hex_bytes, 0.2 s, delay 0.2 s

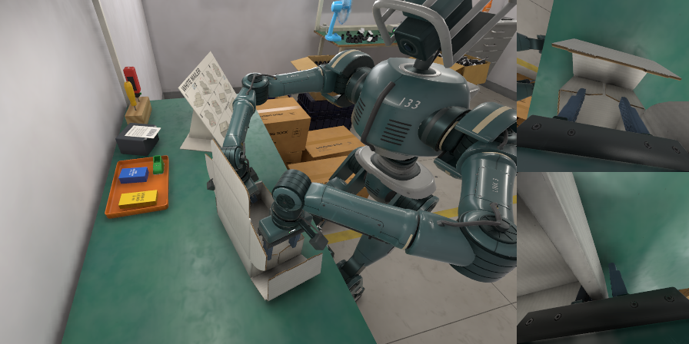R -3 607 569, 28 93 24, -48 -8 87, 22. L 72 546 340, -1 100 3, -88 1 -48, 61. Base. Camera 632, 2 66 75, 100 -3 0

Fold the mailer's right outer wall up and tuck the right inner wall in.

80F7FD81B800800800CCB800800800800800800710800800800
